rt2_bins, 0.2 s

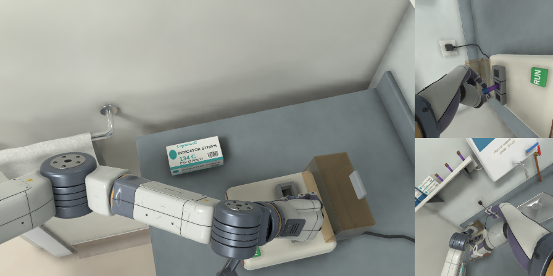R 503 28 354, 43 85 -30, 88 -47 -4, 96, tips 15 -12 123, 21 106 124, 4 106 125, -13 107 122, -28 104 102. L 714 271 121, 29 66 -69, -83 53 16, 5, tips 15 -33 124, 15 -62 125, 7 -44 67, -10 -42 60, -22 -41 54. Camera 520 29 914, 7 47 -88, 98 -22 -4

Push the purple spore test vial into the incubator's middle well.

0 128 128 128 128 128 128 0 128 128 128 128 128 128 128 128 128 128 128 128 128 128 128 128 128 124 128 128 128 255 128 128 128 128 128 128 128 128 128 128 128 128 128 128 128
